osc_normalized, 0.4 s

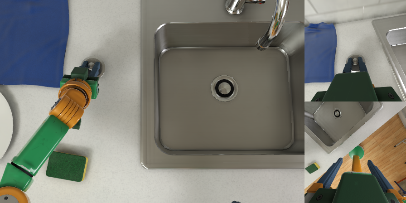R 273 56 1179, 0 0 -100, 0 -100 0, 80. L 285 549 967, 49 42 -77, 65 -76 0, 19. Camera 235 265 1781, 11 12 -99, 70 -71 -1

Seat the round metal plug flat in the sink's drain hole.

[0.003, -0.001, 0.000, 0.000, 0.000, 0.000, -1.00, 0.375, -0.403, 0.107, 0.006, 0.002, -0.167, 0.99]
